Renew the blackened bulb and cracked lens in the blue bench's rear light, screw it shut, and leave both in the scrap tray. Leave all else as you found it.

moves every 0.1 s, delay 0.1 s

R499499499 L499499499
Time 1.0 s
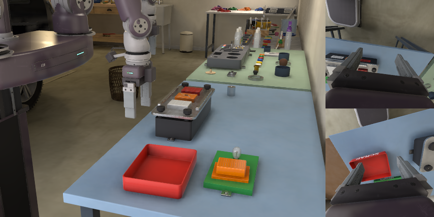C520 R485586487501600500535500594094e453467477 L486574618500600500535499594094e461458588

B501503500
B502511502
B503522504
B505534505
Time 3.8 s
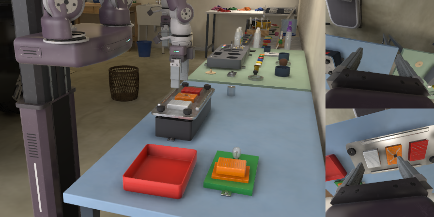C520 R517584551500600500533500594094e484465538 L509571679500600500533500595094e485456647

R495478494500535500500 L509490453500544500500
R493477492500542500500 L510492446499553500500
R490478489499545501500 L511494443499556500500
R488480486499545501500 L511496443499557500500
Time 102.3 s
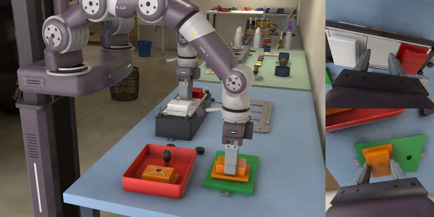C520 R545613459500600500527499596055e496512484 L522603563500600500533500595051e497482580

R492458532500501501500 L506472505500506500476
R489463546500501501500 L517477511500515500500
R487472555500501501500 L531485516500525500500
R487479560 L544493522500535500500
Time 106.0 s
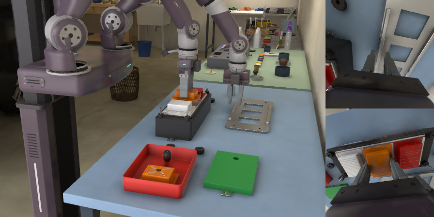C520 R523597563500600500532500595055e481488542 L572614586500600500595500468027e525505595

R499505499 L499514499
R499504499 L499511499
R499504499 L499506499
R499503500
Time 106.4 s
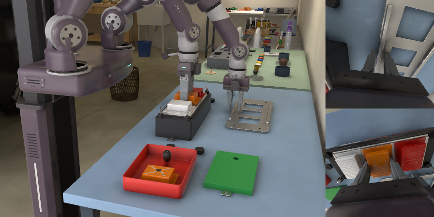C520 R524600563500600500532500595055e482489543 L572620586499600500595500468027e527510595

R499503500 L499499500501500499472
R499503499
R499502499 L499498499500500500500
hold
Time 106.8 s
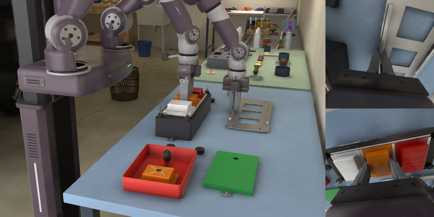C520 R524602563500600500532500595055e483491543 L572620586500600500595500468011e527510594

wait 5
R498499499
hold
hold
hold
hold
R499499500500500500513
hold
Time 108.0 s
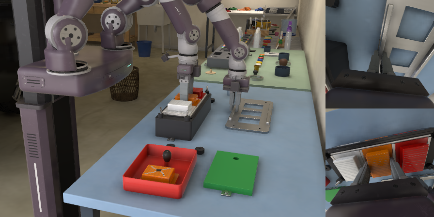C520 R523602563500600500532500595055e483491543 L572620586500600500595500468011e527510594

hold
hold
hold
hold
R498498499
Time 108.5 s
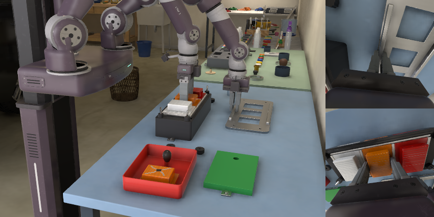C520 R524602563500600500532500595061e483491543 L572620586500600500595500468011e527510594

R498491499
R498483498
R497477493 L499492500
R495476483500500500478 L498483499
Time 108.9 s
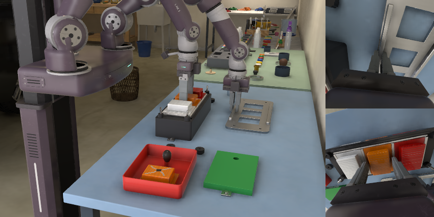C520 R523598563500600500532500595068e481488542 L572620586500600500595500468011e527510594

R491481466 L496470498
R486487449 L491459497
R483493440 L480452494
R483497438 L469450491
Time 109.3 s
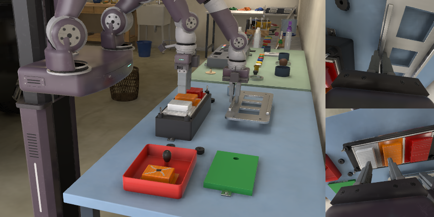C520 R520590549500600500532500595046e476480533 L570609586500600500595500468011e523501595

R483499438 L458457488
R483499438 L449466485
R484500438 L444476484
R485501439 L441484484
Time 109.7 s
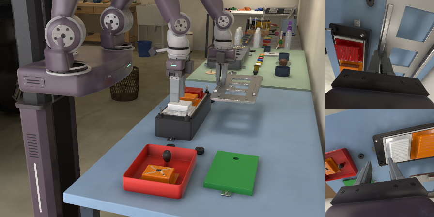C520 R513589522500600501532499595046e471476519 L553591581501600500595499468011e507482593

R486504448499500500500 L440490483
R489507461 L440494483
R493507477 L439498484
R497506490 L442503485
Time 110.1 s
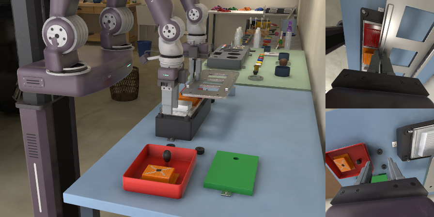C520 R507591500500600501532499595046e469475508 L528586574501600500595499468011e490473591

R499504497 L454511488
L468516492
L483514496
L494508499
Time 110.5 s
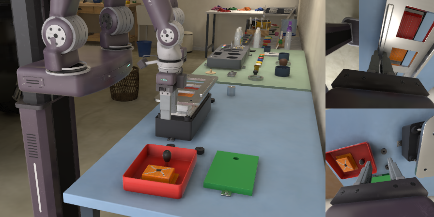C520 R506593497500600500532500595046e470477507 L508590568500600500595500468011e482471588

L498503501
L499500501
hold
L499499500500500499500
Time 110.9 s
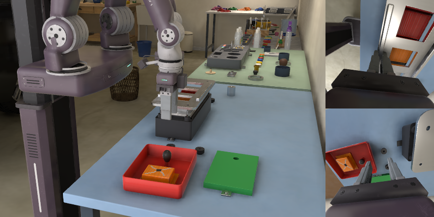C520 R506593497500600500532500595046e470476507 L507593568499600500595501468011e483473587

hold
hold
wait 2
R499499501 L500499501
L500499502
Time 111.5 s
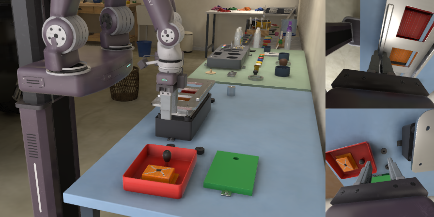C520 R506593497500600500532500595046e470476507 L507593568500600500595500468011e483473587

R499499501
hold
L499499500
hold
hold
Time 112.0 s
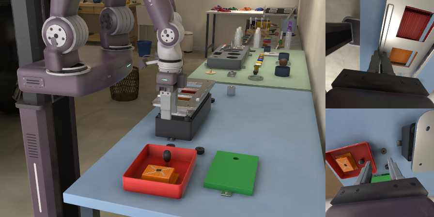C520 R506593497500600500532500595046e470476507 L507593568500600500595500468011e483473587

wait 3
L499501501
L499504501
L500504500
L500503500
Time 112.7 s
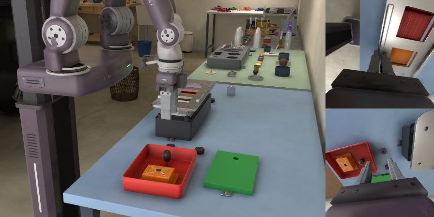C520 R506593497500600500532500595046e470476507 L507594568500600500595500468011e484473586

L499503501
L499502501
L499501500
L499501500
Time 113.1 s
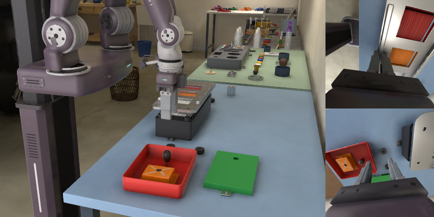C520 R506593497500600500532500595046e470476507 L507595568500600500595500468011e485474586

L499502501
L499503501
hold
hold
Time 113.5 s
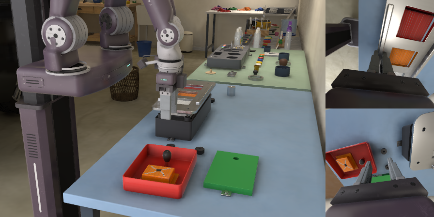C520 R506593497500600500532500595046e470476507 L507596568501600501595499468011e485474585

L499499500
L498496500
L499494501
L499494501
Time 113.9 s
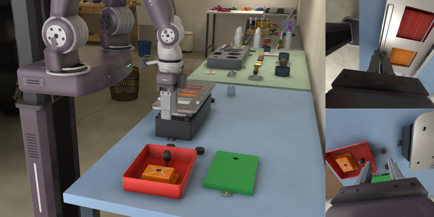C520 R506593497500600500532500595046e470477507 L507595568500600500595500468011e485474585

L499496500
hold
hold
hold
L499501501
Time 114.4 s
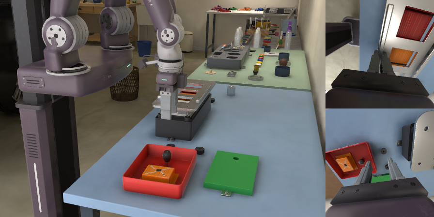C520 R506593497500600500532500595046e470476507 L507594568500600500595500468011e484473586

L499502501
L499503500
L499502500
L499501501
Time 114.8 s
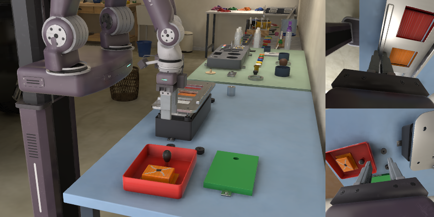C520 R506593497500600500532500595046e470476507 L507595568500600500595500468011e485474586

L499501501
L499501500
L499501500
hold
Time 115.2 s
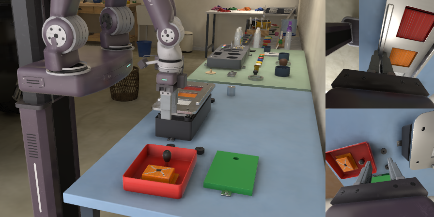C520 R506593497500600500532500595046e470476507 L507596568500600500595500468011e486475585

hold
hold
L499502501
L499504500
L499504500
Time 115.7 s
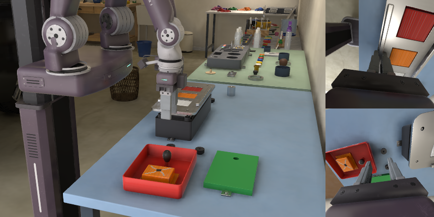C520 R506593497500600500532500595046e470476507 L507597568500600500595500468011e486475585

L499504500
L499504501
L499503501
L499503500
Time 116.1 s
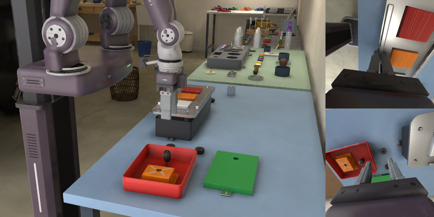C520 R506593497500600500532500595046e470476507 L507599568500600500595500468011e488477583

L499503500
hold
hold
R499492501 L499500501500500500515
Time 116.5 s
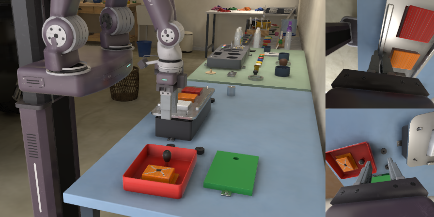C520 R506593497500600500532500595046e470476507 L507601568500600500595500468011e488478583

R500485501
R504482501500499500500
R511483500500496500500 L499498500
R525491500500491500500 L500492500
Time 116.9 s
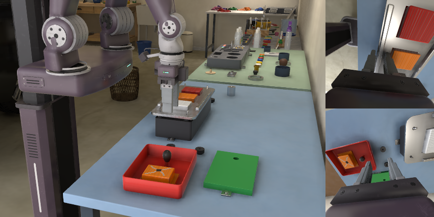C520 R507588497500600500532500595046e467474508 L507601568500600500595500468026e489478583

R538502500500485500500 L500485501
R540519500500482500500 L501479504500497500500
R536533500500480499500 L503476509500492500520
R526543500500480499500 L508480520500482500500
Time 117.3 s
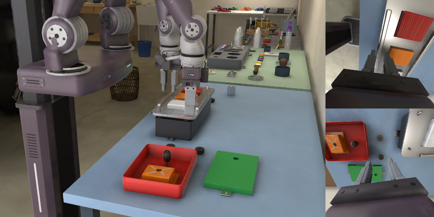C520 R523591497499600500508500600046e476479507 L508594569500600500596500471029e485474586

R515547501500481499500 L512487532500471500500
R507541501500485498500 L517494543501461500500
R502530501500490498500 L520498551501455500500
R500518500500495499500 L521500554501452500500
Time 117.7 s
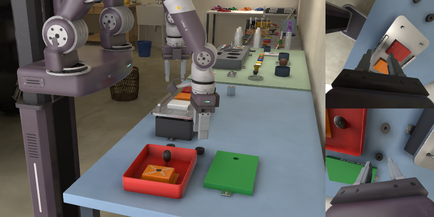C520 R529609497500600500483500599046e489494505 L514589584500600499598500518046e483470595

R499510500 L521500555501452500500
L522502554501452500500
L522507553502451500500
L520516551502451500500
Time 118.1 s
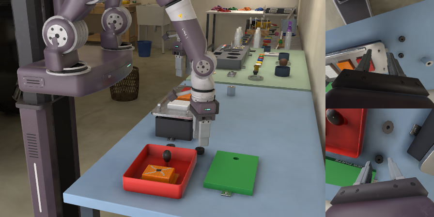C520 R530614497500600500481500598046e492498505 L523590605500600498569501572046e489471607

L518525547502452500500
L514534536502455500500
L509538524501460499500
L505535514501472499500
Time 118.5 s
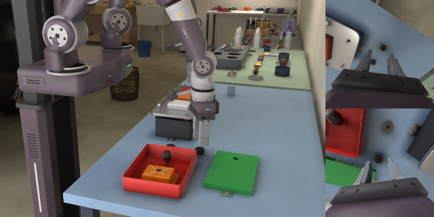C520 R530613497500600500481500598046e492498505 L532602625499600499498501600046e501480618

L501527506501484499500
L499517501501492499500
L499509500
L499504500
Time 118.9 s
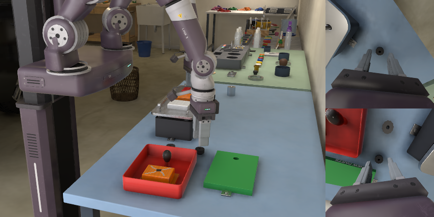C520 R530613497500600500481500598046e491498505 L533613628500600499475500597046e509489622

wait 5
L499499499
hold
hold
hold
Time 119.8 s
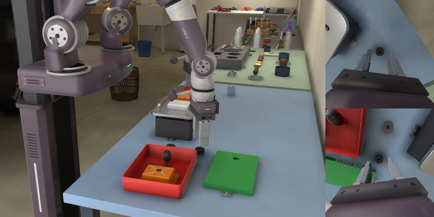C520 R530613497500600500481500598046e491498505 L533613628500600500476500597046e509490622

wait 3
R499503498 L499499500500494500500
R498507498500501500500 L500501500500489500500
R498512498 L501507500500488500500
R499515499 L500513500500489500500
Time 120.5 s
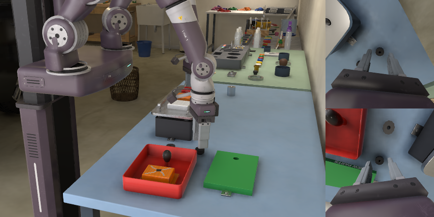C520 R529616496500600500482500598046e492499504 L533614628500600500465500594046e510491622

R500514499 L500515500
R499511499 L499515500
R499506499 L499511500
R499503500 L499506500
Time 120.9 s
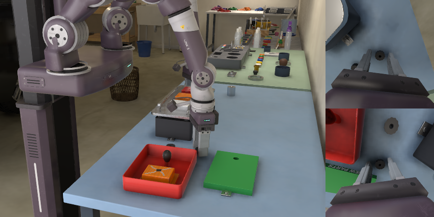C520 R529621496500600500482500598046e494504504 L533620628500600500458500591046e513496623

R499501500
R499500500500501500460 L499499500501500500460
R499499500500501500460 L499499500501499500460
R499499500500500500469 L499499500500500500466
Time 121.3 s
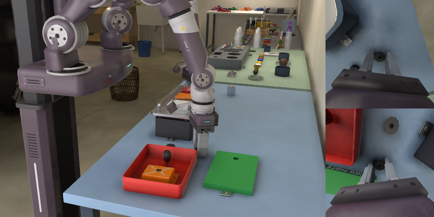C520 R529622496500600500482500598026e495504504 L533622628500600500458500591026e514498623

hold
hold
hold
R499492499 L499493499
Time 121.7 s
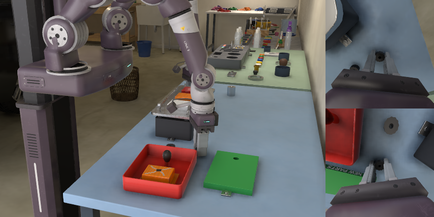C520 R529622496500600500482500598026e495504504 L533622628500600500459500591026e514498623

R499485499500497499500 L499487499500498500500
R498479500500486499500 L499481499500490500500
R498475501500474500500 L499476499500480500500
R499471502500461500500 L498472498500468500500
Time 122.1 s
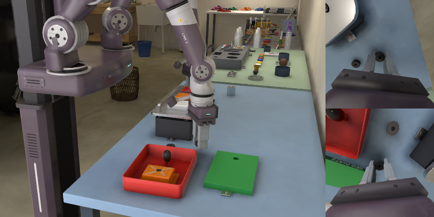C520 R529617496501600500473500596026e492500504 L533617628500600500453500588026e512494622

R498469503501452500500 L498469497500458500500
R497468505501448500500 L498467495500454500500
R497468507500447500500 L497466493500452500500
R496468510500447500500 L495467490500451500500
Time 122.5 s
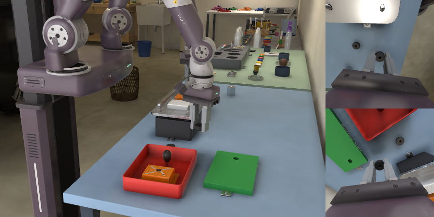C520 R529604498501600500419500558026e487490506 L533604627500600500412500548026e504483619

R495470513500447500500 L494469487500452500500
R494473517500446500500 L493472482500452500500
R493477521501446500500 L492476478499452500500
R491482526501447500500 L491482474499452500500
